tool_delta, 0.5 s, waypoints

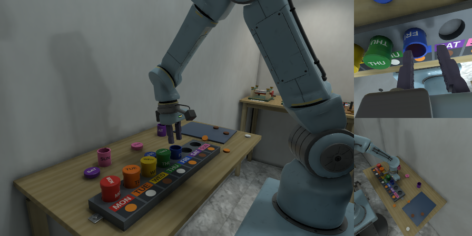R -8 261 649, 13 99 -9, 57 0 82, 32. Base. Camera 343, 1 28 96, 100 -3 0

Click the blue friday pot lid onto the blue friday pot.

R506506494500490500500
